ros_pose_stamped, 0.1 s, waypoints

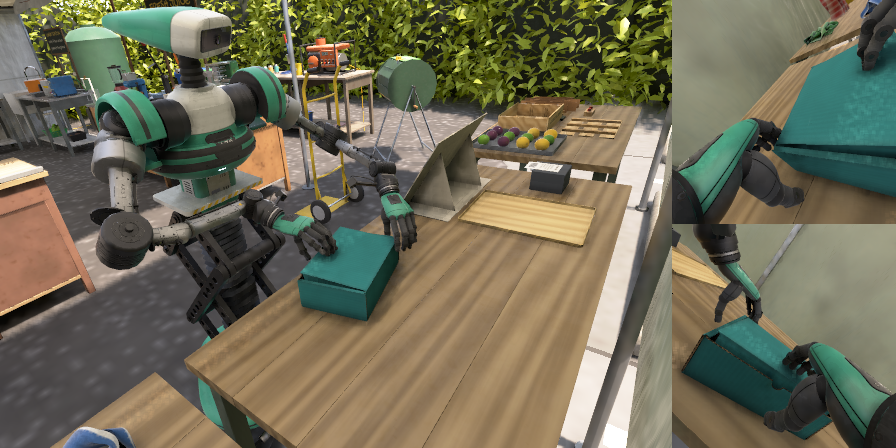R 402 15 84, 44 10 -89, 86 22 45, 76, tips 15 3 124, 21 94 125, 4 94 125, -13 91 122, -27 92 108. L 524 192 58, 14 -19 -97, -78 58 -23, 73, tips 15 -3 124, 22 -90 125, 4 -91 126, -13 -91 122, -28 -93 108. Base. Camera 1019 -613 618, -58 67 -46, 78 62 -9
right_pose: {position: {x: 0.4021, y: 0.0153, z: 0.0844}, orientation: {x: 0.599, y: 0.766, z: 0.182, w: 0.146}}
right_gripper: {position: 0.0763}
right_thumb: {thumb_x: 0.0152, thumb_y: 0.0027, thumb_z: 0.1242}
right_index: {index_x: 0.0205, index_y: 0.0939, index_z: 0.1251}
right_middle: {middle_x: 0.0041, middle_y: 0.0941, middle_z: 0.1251}
right_ring: {ring_x: -0.0128, ring_y: 0.0906, ring_z: 0.1218}
right_little: {little_x: -0.0275, little_y: 0.0919, little_z: 0.1083}
left_pose: {position: {x: 0.5239, y: 0.1920, z: 0.0580}, orientation: {x: -0.442, y: 0.889, z: -0.118, w: 0.021}}
left_gripper: {position: 0.0729}
left_thumb: {thumb_x: 0.0149, thumb_y: -0.0025, thumb_z: 0.1245}
left_index: {index_x: 0.0218, index_y: -0.0901, index_z: 0.1250}
left_middle: {middle_x: 0.0039, middle_y: -0.0908, middle_z: 0.1256}
left_ring: {ring_x: -0.0127, ring_y: -0.0912, ring_z: 0.1217}
left_little: {little_x: -0.0279, little_y: -0.0930, little_z: 0.1078}
base: {forward: 0.0000, left: 0.0000, turn_left: 0.000}

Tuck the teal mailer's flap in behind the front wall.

right_pose: {position: {x: 0.3998, y: 0.0148, z: 0.0744}, orientation: {x: 0.606, y: 0.775, z: 0.140, w: 0.115}}
right_gripper: {position: 0.0735}
right_thumb: {thumb_x: 0.0150, thumb_y: 0.0029, thumb_z: 0.1242}
right_index: {index_x: 0.0205, index_y: 0.0908, index_z: 0.1251}
right_middle: {middle_x: 0.0040, middle_y: 0.0908, middle_z: 0.1250}
right_ring: {ring_x: -0.0128, ring_y: 0.0909, ring_z: 0.1218}
right_little: {little_x: -0.0276, little_y: 0.0918, little_z: 0.1082}
left_pose: {position: {x: 0.5240, y: 0.1915, z: 0.0581}, orientation: {x: -0.437, y: 0.891, z: -0.118, w: 0.021}}
left_gripper: {position: 0.0733}
left_thumb: {thumb_x: 0.0149, thumb_y: -0.0026, thumb_z: 0.1245}
left_index: {index_x: 0.0217, index_y: -0.0903, index_z: 0.1256}
left_middle: {middle_x: 0.0040, middle_y: -0.0910, middle_z: 0.1256}
left_ring: {ring_x: -0.0126, ring_y: -0.0914, ring_z: 0.1217}
left_little: {little_x: -0.0279, little_y: -0.0932, little_z: 0.1081}
base: {forward: -0.0002, left: -0.0001, turn_left: -0.001}
